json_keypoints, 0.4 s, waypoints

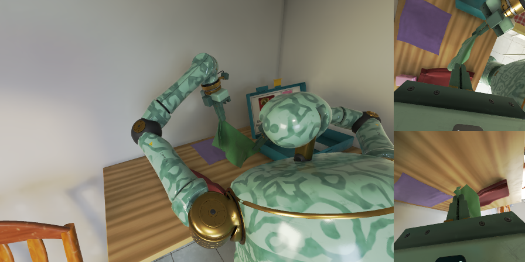R 533 -50 124, 19 55 -82, -97 24 -7, 2. L 532 98 286, 13 -29 -95, -93 -38 -1, 2. Base. Camera -150 305 544, 91 -14 -40, -18 -98 -8
{"right": {"points": [510.4, -115.9, 221.5, 544.2, -53.2, 124.3, 522.5, -47.8, 122.9]}, "left": {"points": [516.6, 132.9, 399.9, 521.5, 93.6, 286.1, 542.0, 102.0, 286.2]}, "base": [0.0, 0.0, 0.000]}

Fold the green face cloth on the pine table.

{"right": {"points": [538.5, -116.3, 237.1, 563.9, -64.8, 131.2, 544.2, -62.1, 129.7]}, "left": {"points": [525.1, 147.0, 379.9, 529.5, 108.9, 265.7, 548.2, 115.9, 265.8]}, "base": [0.0, -0.1, 0.000]}
